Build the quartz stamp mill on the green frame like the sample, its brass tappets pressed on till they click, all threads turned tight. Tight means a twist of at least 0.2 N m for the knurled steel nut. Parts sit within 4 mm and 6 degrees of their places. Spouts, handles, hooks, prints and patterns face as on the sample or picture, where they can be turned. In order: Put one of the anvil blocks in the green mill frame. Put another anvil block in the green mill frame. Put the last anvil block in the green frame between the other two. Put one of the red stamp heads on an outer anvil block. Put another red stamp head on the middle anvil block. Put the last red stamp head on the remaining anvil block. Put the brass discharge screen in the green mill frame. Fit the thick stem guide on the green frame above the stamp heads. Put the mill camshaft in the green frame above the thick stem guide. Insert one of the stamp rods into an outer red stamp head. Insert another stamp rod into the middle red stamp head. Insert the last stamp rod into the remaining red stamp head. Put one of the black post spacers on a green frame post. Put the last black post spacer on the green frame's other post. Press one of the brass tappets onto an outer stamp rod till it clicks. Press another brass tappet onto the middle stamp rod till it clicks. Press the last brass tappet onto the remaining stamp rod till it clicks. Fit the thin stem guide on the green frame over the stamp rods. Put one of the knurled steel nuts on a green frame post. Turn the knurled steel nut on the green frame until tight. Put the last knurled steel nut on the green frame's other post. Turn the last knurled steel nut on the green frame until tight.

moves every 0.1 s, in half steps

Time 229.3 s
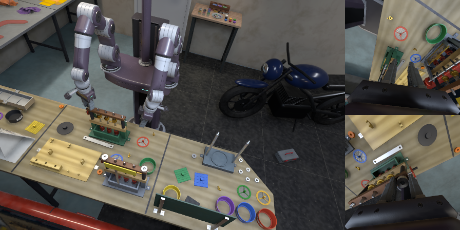C550 R412725442501600501417500556033e424613484 L486723420473596500500500400030e515614460

R504500501500566500500
R504500501500602500500
R504500501500606500500
R504500501500608500500
R504500501500606500500
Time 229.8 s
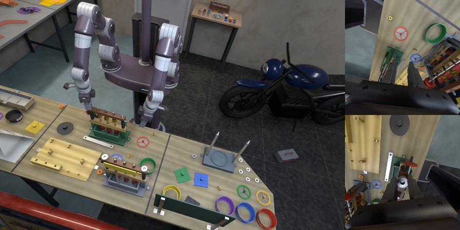C550 R412725442501600500497500600028e424613484 L486723420473596500500500400030e515614460

R504500499500606500500
R504500499500608498500
R504500499500606498500
R504500499502606498500
R504500499502606498500
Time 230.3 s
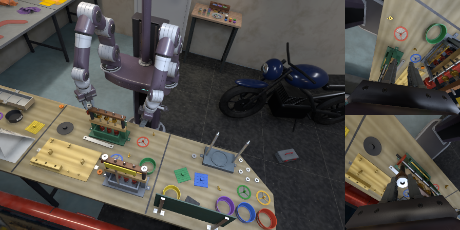C550 R412725442500600500584499555028e424613484 L486723420473596500500500400030e515614460

R504500499500606498500
R504500499500606498500
R504500499500606498500
R504500499500606498500
R502500498500608498500
